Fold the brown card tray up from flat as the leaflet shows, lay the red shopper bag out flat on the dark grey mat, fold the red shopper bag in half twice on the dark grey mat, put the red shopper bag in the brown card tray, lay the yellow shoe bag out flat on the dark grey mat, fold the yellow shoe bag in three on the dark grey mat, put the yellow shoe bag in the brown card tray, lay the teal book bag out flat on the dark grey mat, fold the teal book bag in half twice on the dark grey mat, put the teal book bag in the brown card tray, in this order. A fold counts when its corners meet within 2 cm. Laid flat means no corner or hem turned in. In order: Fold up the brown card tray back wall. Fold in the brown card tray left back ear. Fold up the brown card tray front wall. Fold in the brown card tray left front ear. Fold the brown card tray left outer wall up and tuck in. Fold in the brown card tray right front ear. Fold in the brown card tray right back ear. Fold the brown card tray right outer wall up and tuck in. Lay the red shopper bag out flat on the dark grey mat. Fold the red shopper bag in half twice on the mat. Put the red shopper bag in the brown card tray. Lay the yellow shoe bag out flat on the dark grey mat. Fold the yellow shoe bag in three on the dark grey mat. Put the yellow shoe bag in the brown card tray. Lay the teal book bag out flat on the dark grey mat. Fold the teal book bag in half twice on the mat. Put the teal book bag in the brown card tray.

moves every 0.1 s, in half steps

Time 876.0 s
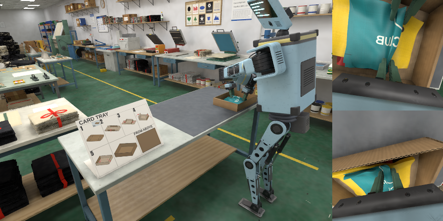C524 R643663679518596479576500565022e708590691 L661662658488596526577493563009e603591607

hold
hold
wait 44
R500500500500500500508 L500500500500500500507
hold
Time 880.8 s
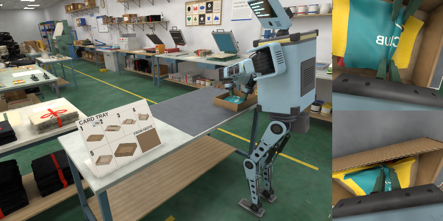C524 R643663679518596479576500565015e708590691 L661662658488596526577493563012e603591607

R500500502
hold
R502498502500500500505 L502498502500500500504
R508494507 L508496507
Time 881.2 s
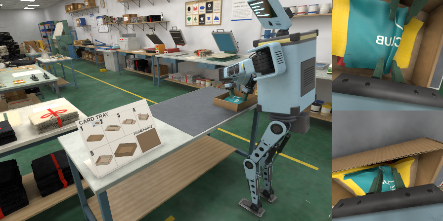C524 R643663679518596479576500565028e709590691 L661662658488596526577493563020e603591607

R512488510 L513490512
R512478510 L513478512
R508468507 L507468505498500500500
R495458503502500502500 L489462486493500497500
